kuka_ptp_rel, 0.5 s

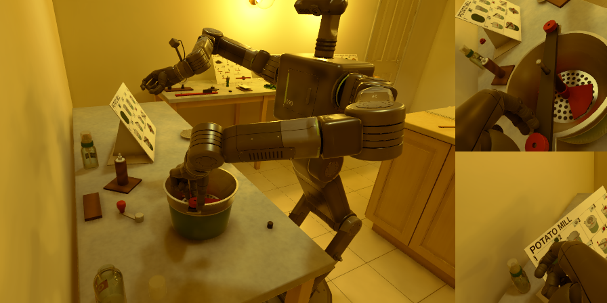R joints 120 57 -118 123 -137 86 -17, 525 -295 334, 74 20 -64, 25 -97 0, 27, tips 16 17 106, 16 76 107, 6 44 74, -10 40 66, -22 39 60. L joints 94 42 -104 76 -50 61 113, 513 172 169, 0 0 -100, -2 100 0, 41, tips 15 -19 125, 23 -74 126, 6 -75 125, -10 -40 66, -21 -39 59. Torso joints 378. Base. Camera 722 721 584, -43 -80 -43, -89 45 5

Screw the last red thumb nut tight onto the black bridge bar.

R: PTP_REL {A1 0.04, A2 -0.02, A3 0.02, A4 0.09, A5 0.02, A6 0.10, A7 0.05}
R: GRIP(27.6)
L: PTP_REL {A1 0.00, A2 0.11, A3 0.03, A4 0.12, A5 -0.04, A6 -0.02, A7 0.03}
L: GRIP(40.4)
